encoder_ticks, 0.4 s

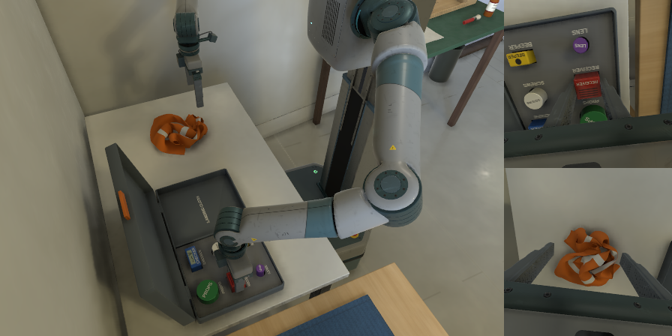R joints 71 44 -87 120 -108 88 -104, 501 -192 168, 0 0 -100, -1 100 0, 128. L joints 59 61 -83 87 76 -69 31, 566 483 48, 0 0 -100, -6 100 0, 45. Torso joints 802. Base. Camera 680 922 1005, -22 -63 -75, -94 33 1
2853,2544,1059,3410,825,3050,860,128,2717,2743,1100,3036,2911,1266,2403,45,802,0,0,2048

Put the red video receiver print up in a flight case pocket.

2853,2543,1059,3409,825,3050,860,128,2710,2737,1100,3025,2908,1275,2399,35,802,0,0,2048
